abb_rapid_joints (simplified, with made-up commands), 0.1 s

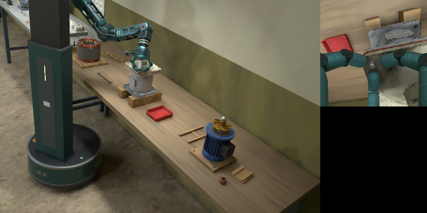R joints 92 42 73 -38 -98 -121, -7 -528 223, 0 0 -100, 96 29 0, 25, tips 0 -21 137, 18 10 136, -18 10 137. Torso joints 728. Base. Camera -1539 -1151 986, 82 25 -51, 37 -92 13
MoveAbsJ [92.2,42.1,73.4,-37.8,-97.8,-120.6], v10, fine, tool0;
g_MoveTo 25.0;
Set_thumb [0.0,-21.1,136.5];
Set_index [17.7,10.2,136.4];
Set_middle [-18.1,10.5,136.5];
Set_torso [727.7];
Set_base [0.0,0.0,0.0];

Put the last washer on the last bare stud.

MoveAbsJ [92.2,42.2,73.4,-37.8,-97.9,-120.6], v10, fine, tool0;
g_MoveTo 26.0;
Set_thumb [0.0,-21.6,136.5];
Set_index [18.3,11.1,136.4];
Set_middle [-18.2,10.6,136.5];
